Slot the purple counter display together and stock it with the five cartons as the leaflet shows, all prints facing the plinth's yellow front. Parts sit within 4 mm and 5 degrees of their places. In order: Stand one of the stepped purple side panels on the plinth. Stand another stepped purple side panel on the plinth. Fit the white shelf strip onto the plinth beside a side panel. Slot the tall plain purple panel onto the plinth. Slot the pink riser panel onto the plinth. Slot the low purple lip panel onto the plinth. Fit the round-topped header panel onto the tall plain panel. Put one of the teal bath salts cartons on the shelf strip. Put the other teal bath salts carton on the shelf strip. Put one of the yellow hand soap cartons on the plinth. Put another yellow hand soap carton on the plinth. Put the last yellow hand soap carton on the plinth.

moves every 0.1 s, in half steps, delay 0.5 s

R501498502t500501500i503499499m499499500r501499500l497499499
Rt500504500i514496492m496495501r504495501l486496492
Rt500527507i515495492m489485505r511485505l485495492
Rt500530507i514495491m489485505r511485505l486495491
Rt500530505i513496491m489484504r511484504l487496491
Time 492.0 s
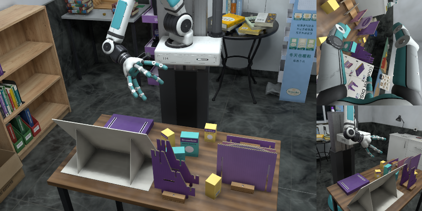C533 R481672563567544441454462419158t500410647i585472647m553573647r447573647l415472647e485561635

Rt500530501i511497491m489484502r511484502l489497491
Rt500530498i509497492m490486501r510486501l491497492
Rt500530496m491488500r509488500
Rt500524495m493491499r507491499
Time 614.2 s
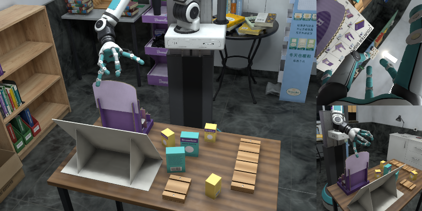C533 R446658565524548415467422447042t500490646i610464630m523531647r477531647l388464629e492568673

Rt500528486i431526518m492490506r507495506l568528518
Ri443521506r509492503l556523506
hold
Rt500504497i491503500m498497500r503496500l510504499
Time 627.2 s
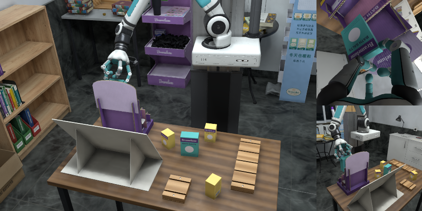C533 R435690607479573435477432430031t500517625i545487648m516522608r484521608l455487648e514567648

R487502450
R487504453
R492514471
R500524493
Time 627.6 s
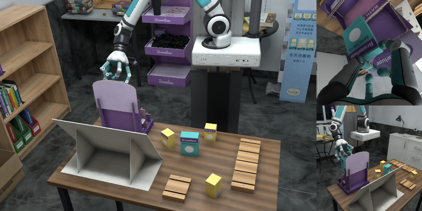C533 R434691603480576438476435428031t500517625i545487648m516522608r484521608l455487648e513567646

R505526511492500503500
R508524519486500505500
R509520523482500505500
R509520520482500505500
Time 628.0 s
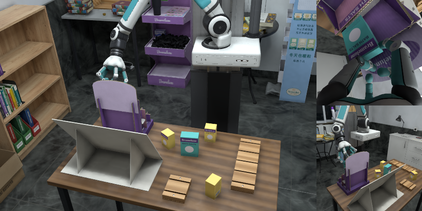C533 R431694594480576438476435428031t500517625i545487648m516522608r484521608l455487648e510570642

R505530511
R502536499497500502500
R502528496
R502514499
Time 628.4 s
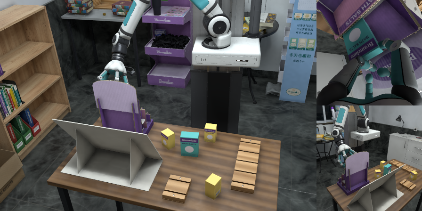C533 R432699596479572434477430432031t500517625i545487648m516522608r484521608l455487648e507572643

hold
hold
R503498500i508497500l491497500
Ri515495500l485495500
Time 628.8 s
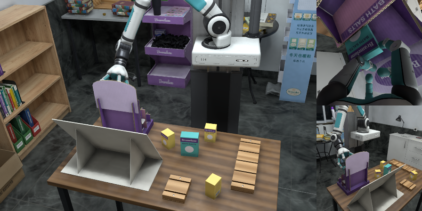C533 R432705597477566429479425437031t500517625i545487648m516522608r484521608l455487648e501577645

Ri516495500l484495500
R503500500i511496499l488496499
Ri500499499l499498499
Ri496500499l504500499
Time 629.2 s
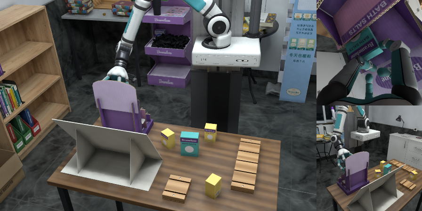C533 R432706597477566429479425437031t500517625i546487648m516522608r484521608l455488648e500578645

Ri495500499l505500499
Rl504500499
hold
hold
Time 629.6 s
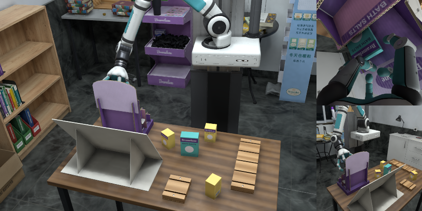C533 R432707597477567429479425437031t500517625i560482648m516522608r484521608l440483648e500578645

hold
hold
R504498499
hold
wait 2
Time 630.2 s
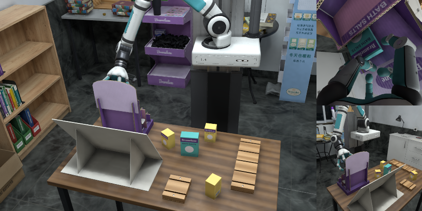C533 R432707597477567429479425437031t500517625i555482647m516522608r484521608l446482647e500578645

R507482517
R514466534
R522452546500500500500
R538448544502500496500
R571452521507500485500
R601462491513500476500
